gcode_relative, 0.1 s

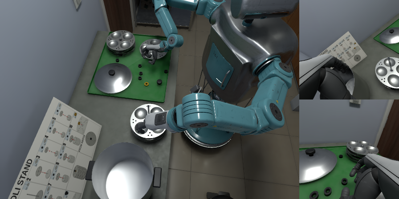R 461 -239 73, 51 19 -84, 34 -94 -1, 19, tips 17 23 107, 17 70 107, 7 44 74. L 604 301 368, -14 -3 -99, -88 45 11, 96, tips 15 12 123, 21 -106 124, 4 -106 125. Base. Camera 717 536 989, -17 -49 -86, -93 36 -2

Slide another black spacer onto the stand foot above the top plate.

T1 G91 G1 X-2.5 Y-12.1 Z-7.7 A0.2 B-0.2 C-1.1 S19.2
